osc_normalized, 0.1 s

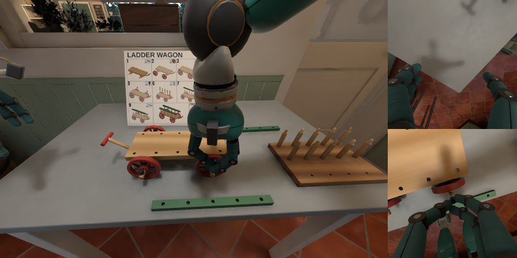R 377 -57 827, 3 -8 -100, -25 -96 7, 0, tips 0 -9 144, 12 11 147, -12 0 143. L 439 379 881, 1 0 -100, -85 -53 0, 118, tips 0 69 145, 12 -67 147, -12 -67 147. Base. Head -3 36. Camera 196 -5 1051, 81 -4 -58, -5 -100 0

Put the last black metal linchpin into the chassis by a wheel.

[0.010, 0.001, -0.011, -0.014, 0.001, 0.002, 1.00, 0.000, 0.000, 0.000, 0.000, 0.000, 0.000, 0.000, 0.000, 0.000, 0.000, 0.000, 0.000, 0.000, 0.000, 0.000, -0.88, 0.000, 0.000, 0.000, 0.000, 0.000, 0.000, 0.000, 0.000, 0.000, 0.000, 0.000, 0.000, 0.000, 0.000]
